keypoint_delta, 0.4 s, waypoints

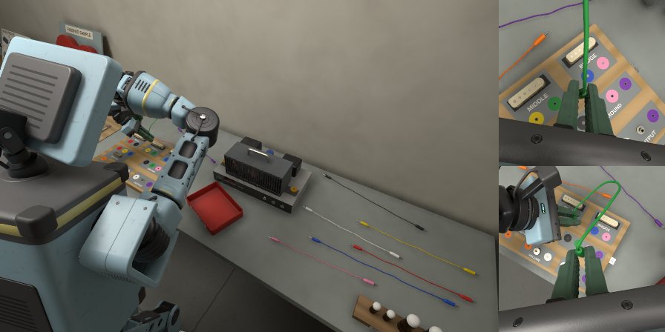R -424 540 829, -5 89 46, 99 -2 14, 9. L -451 715 920, 57 82 5, 10 -1 -99, 9. Base. Camera 864, -1 70 72, 100 1 0

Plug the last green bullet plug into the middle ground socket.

R455616511539487525521489511 L474555543498500493506500475 B500500500
